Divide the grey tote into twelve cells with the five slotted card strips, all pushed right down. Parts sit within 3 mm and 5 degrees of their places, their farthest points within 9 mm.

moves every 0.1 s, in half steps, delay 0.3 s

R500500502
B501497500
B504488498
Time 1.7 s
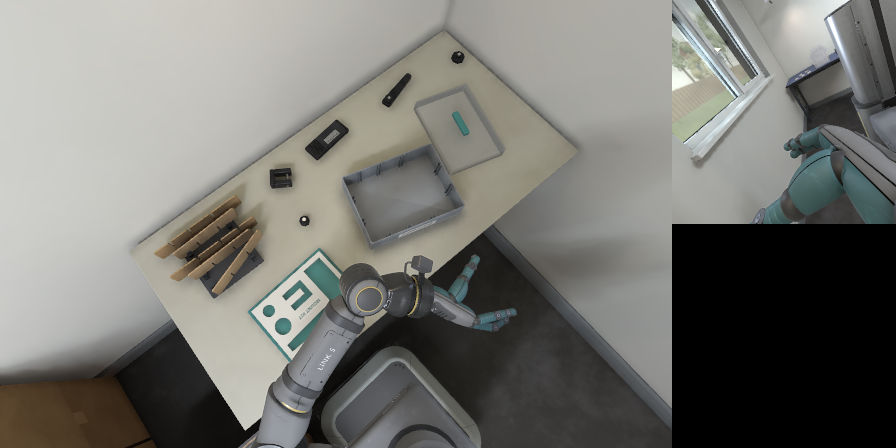C572 R560668277580526553551516415081t513490603i518589604m503590605e473685212

R502500502 B508475497
B512462495
B515451494
B518442492
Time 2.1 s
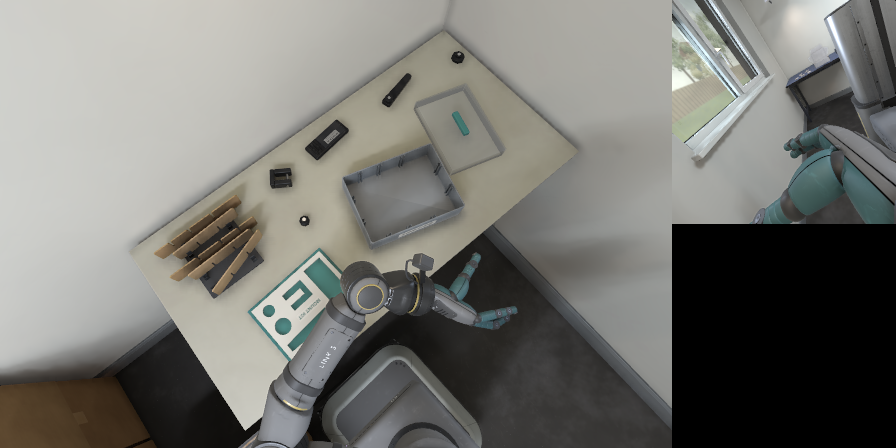C572 R561668279581526553551516415081t513490603i518589604m503590605e474685213

B520436492
B521433492
B521433492
B520435492
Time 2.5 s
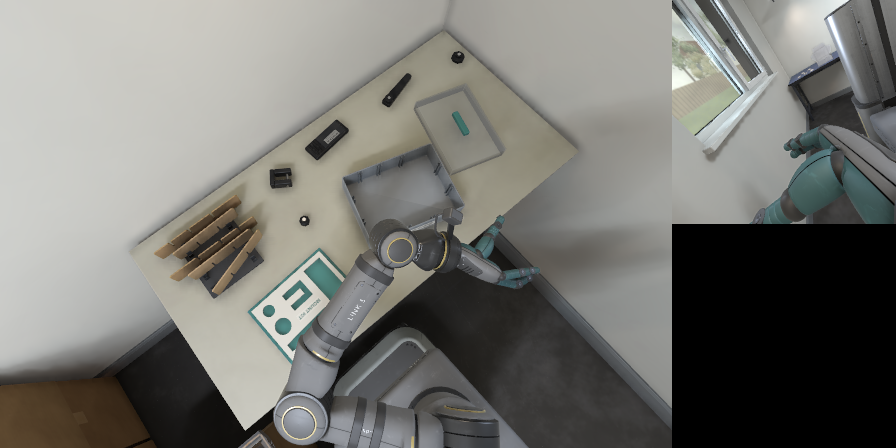C572 R574668297581526552549516414081t513490603i518589604m503590605e484685230

B518441492
B516449493
B513460495
B509471497
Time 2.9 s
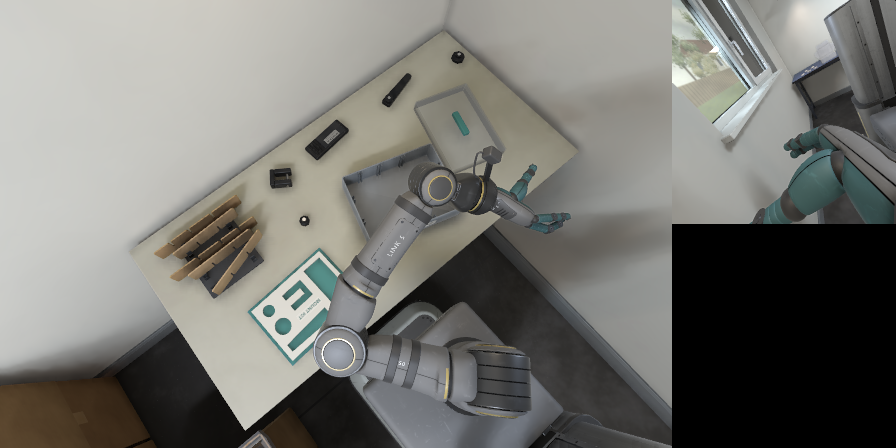C572 R590668320583526550547516413081t513490603i518589604m503590605e499685255

B505484498
hold
hold
hold
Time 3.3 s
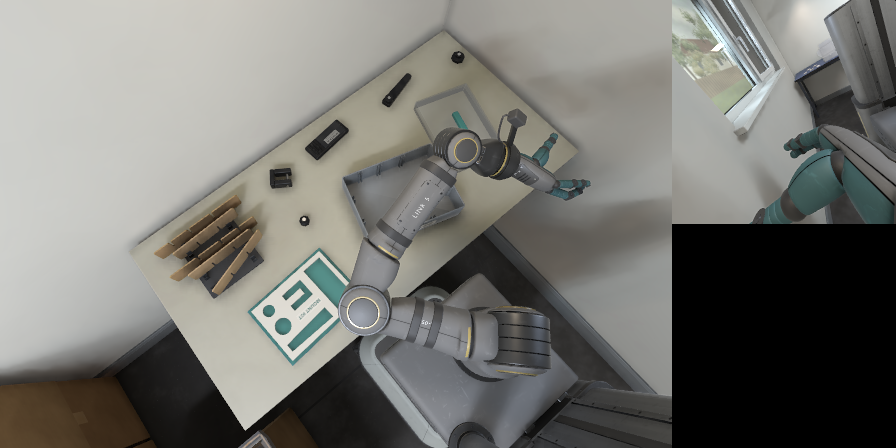C572 R601668333583526549546516413081t513490603i518589604m503590605e509685271

hold
hold
hold
hold
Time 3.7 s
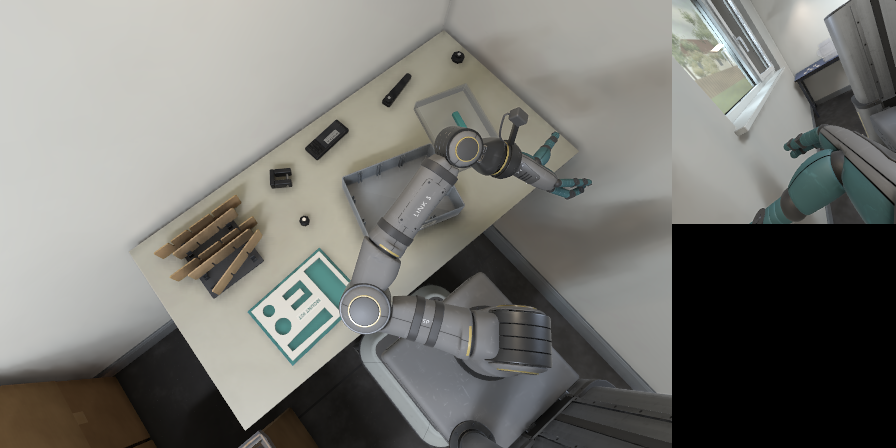C572 R601668333583526549546516413081t513490603i518589604m503590605e510685273

Rm500499500
Ri498500500m500484499
Ri496500500m500463488
Ri496500500m501453468
Ri497500500m502465463
Rm501485474
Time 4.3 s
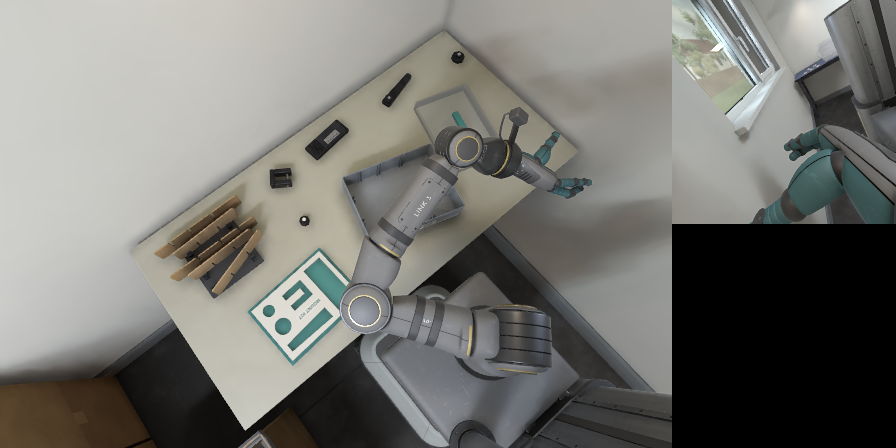C572 R601668333583526549546516413081t513490603i517589604m503579605e510685273

hold
Rm500499495
Rm500500496
R496502500500498500500t500506501i500495501
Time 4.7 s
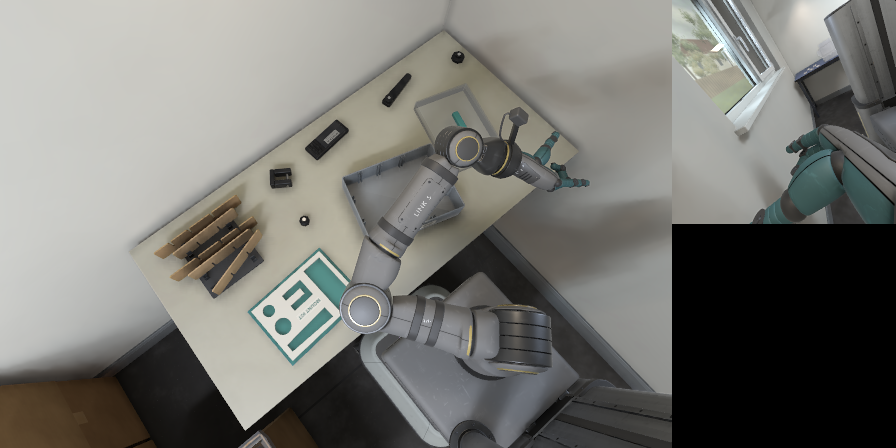C572 R601668333583526549546516413061t513490603i513589604m505537567e510685273

R486504499498492502500t500511501i500489501
R468510497498482504500t500512501i500488501
R446514496496472504500t500512500i500487500
R422522493494460506500t500512500i500487500
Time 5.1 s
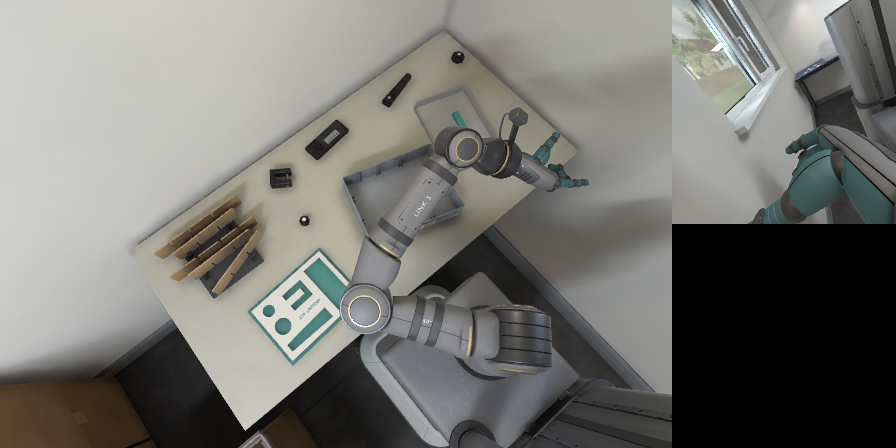C572 R601668333583526549546516413058t513491604i513587604m505537563e510685273

R400528490492450506500t500512500i500488500
R388534489490442508500t500512500i500488500
R382534489490440506500t500510500i500488500
R382536491490438506500t500508500i500488500
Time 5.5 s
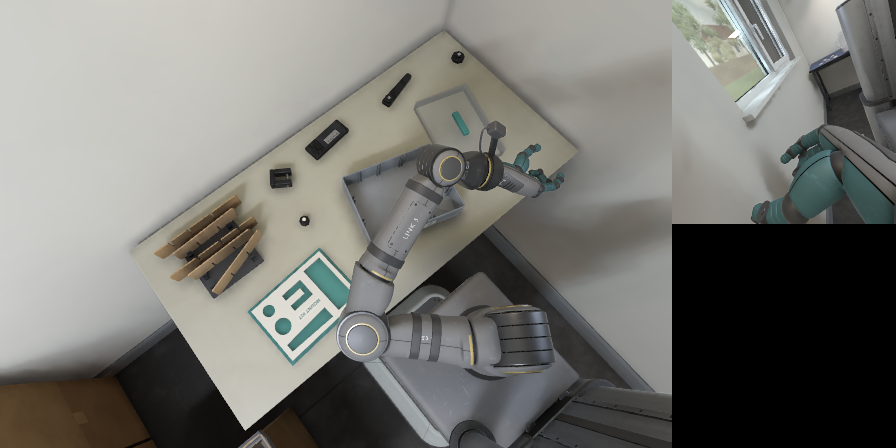C572 R590671332572530562561515422032t513508605i513568605m505537563e508687261

R382536491490438504500t500509500i500495500
R382536491490438502500t500504500
R382534493490438500500t500509498i501489497m500500499
R380534495490438500500t500502500i500497500
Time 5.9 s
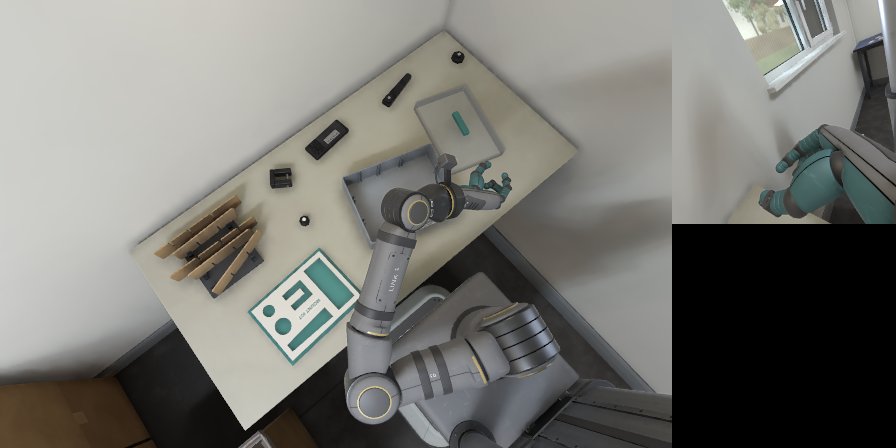C572 R569677331545536582584514448013t513520605i513554606m505537563e512689237

R382534495488438499500t500504499i500497499
R382536495488438499500t501514495i502489495m500500498
R382534495488438497500t500501501i500502501m500500501
R382534497490438496500t500503500i500498500m501500500
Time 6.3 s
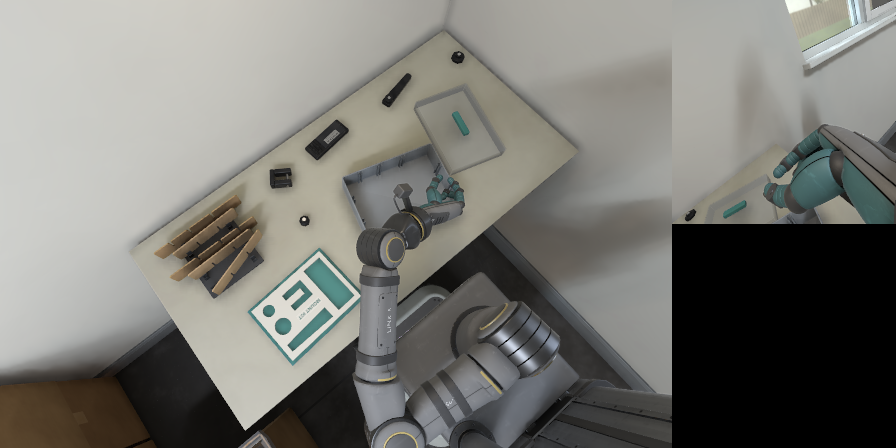C572 R547684330512540591598511482003t513526604i513548605m505537562e521691220

R380534497490438496500t500501500m500500497
R380534497488436495500t500496501i499505501m500500501
R380534497488436493500
R382532499488438491500m500500502
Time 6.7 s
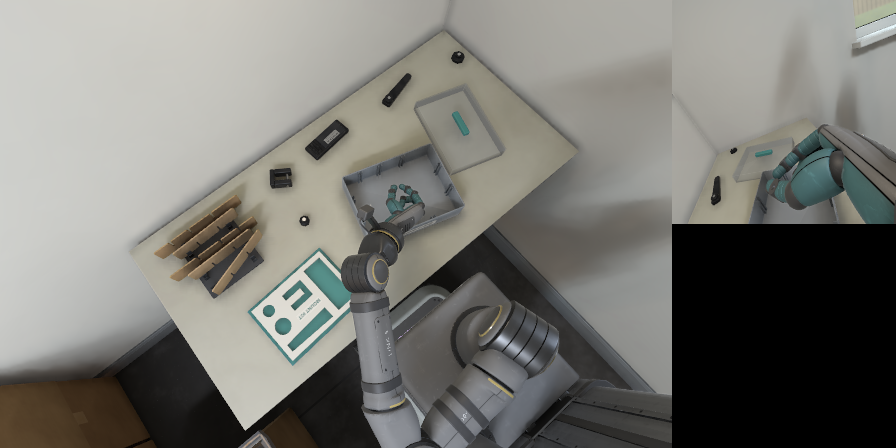C572 R525690329480546586598509518000t513532604i514546604m505537562e528688210

R382532501488438489500
R382532501489438487500
R382532503489438487500
R384532503489440485500
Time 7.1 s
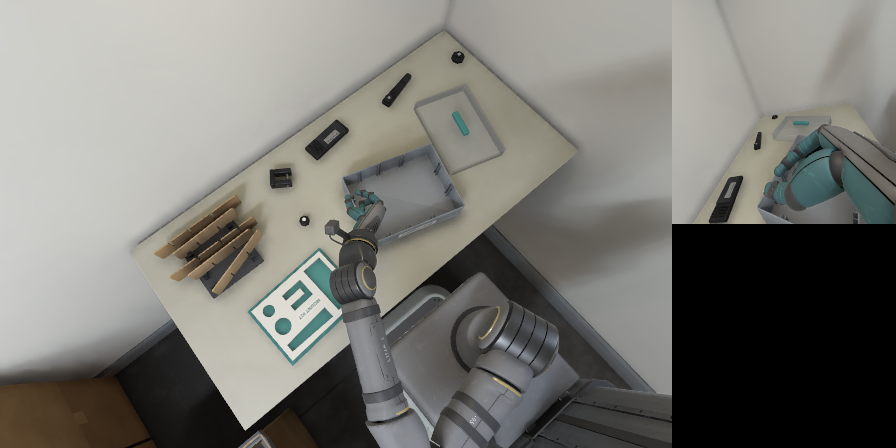C572 R503696327453553570585508552003t513528605i513551605m505537562e532679207

R382532503491440484500
R382530503491440482500
R382530503493440482500
R380530505495440482500
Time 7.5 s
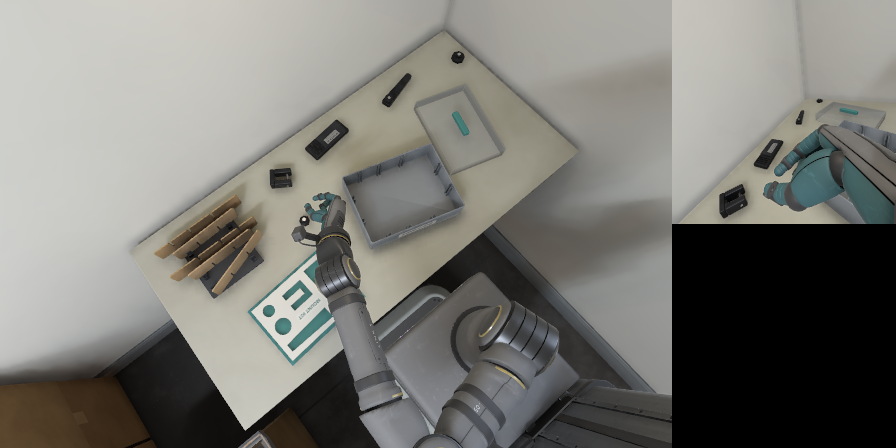C572 R482702327436562546562506578004t513527605i513551605m505537562e530664212

R380532503497438482500
R378530503497438482500
R378530503499438480500
R378530503501440480500
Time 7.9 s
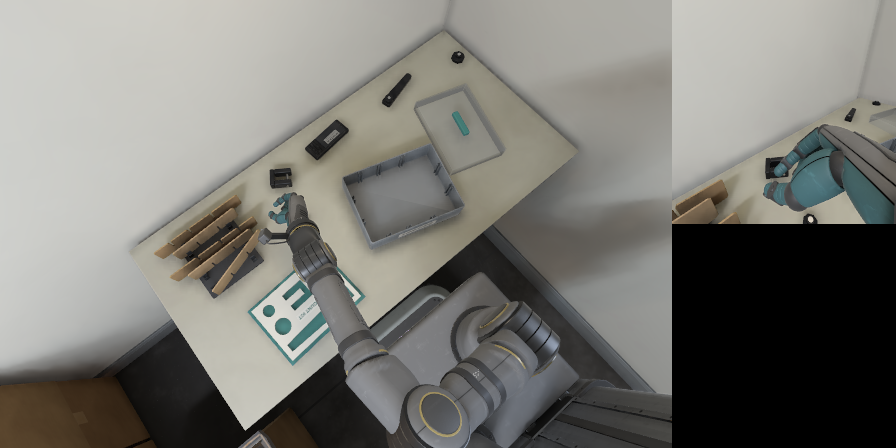C572 R460708325432571520531504595004t513527605i513551605m505537562e527649228

R378532503503440482500
R378534503505440484500
R378536503507438484500
R386536503507442486500
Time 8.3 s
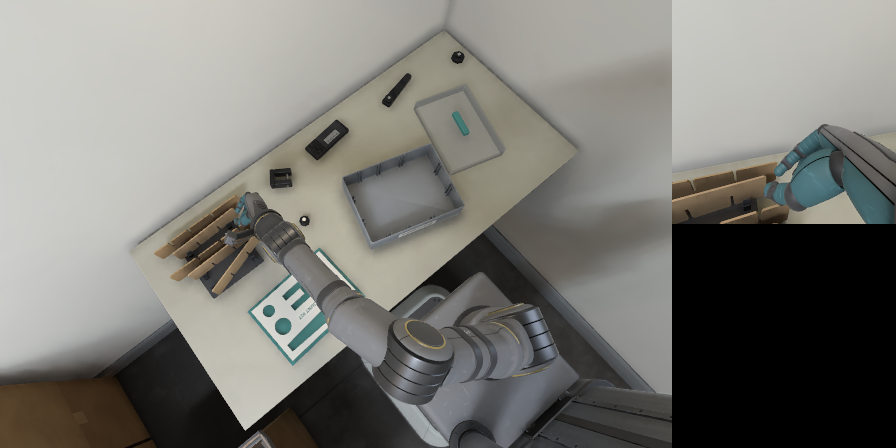C572 R439714324439579496496502600004t513527605i513551605m505537562e523644249

R400534504507450488500
R424528505504462492500
R450520504502472496500
R474512505500484498500
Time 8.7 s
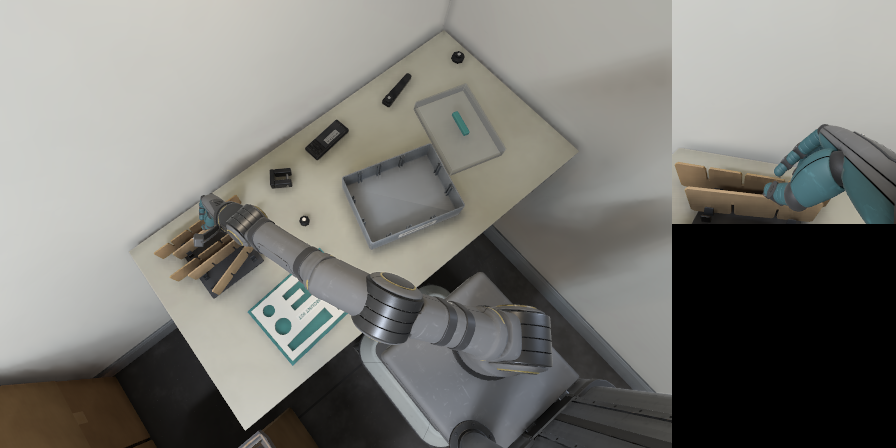C572 R418720323451585479462500592004t513527605i513551605m505537562e516654268

hold
R498502504
hold
hold
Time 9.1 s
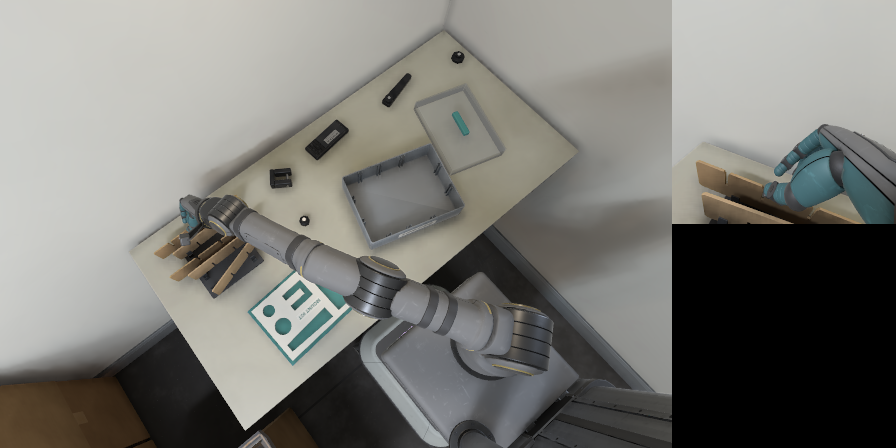C572 R409724323458587474448500585004t513527605i513551605m505537562e513670278

hold
hold
hold
R504496502
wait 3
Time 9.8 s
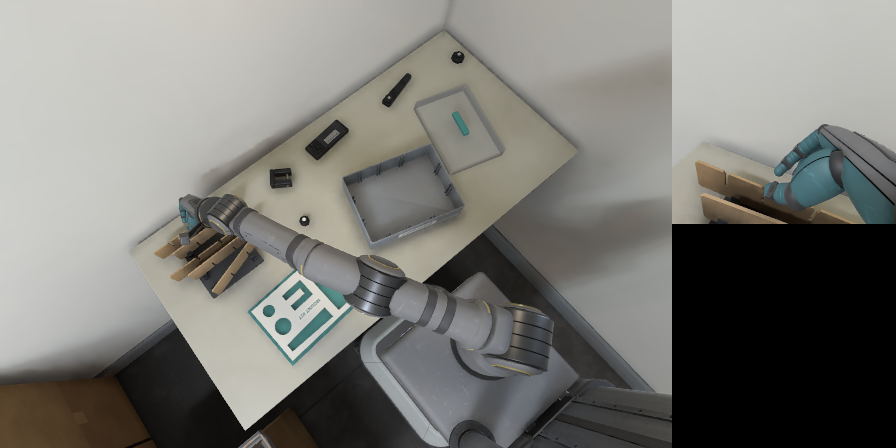C572 R409724323458587473447500585004t513527605i513551605m505537562e513671278

R502500502
R502508504
R504516508502498500500
R503524512
R501524512
